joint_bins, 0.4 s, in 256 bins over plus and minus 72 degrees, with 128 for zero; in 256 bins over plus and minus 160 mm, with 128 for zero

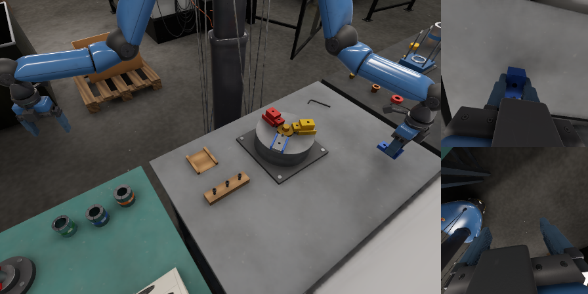R joints 69 26 71 0 -98 -69, 262 -696 122, 0 0 -100, 0 -100 0, 94. L joints 30 24 65 0 -88 -7, 512 467 66, 1 0 -100, 40 -92 0, 32. Torso joints 845. Base. Camera 939 -213 715, -64 10 -76, 17 99 -1

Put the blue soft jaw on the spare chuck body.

128 128 129 128 128 128 255 114 113 162 128 109 119 0 128 128 128 128
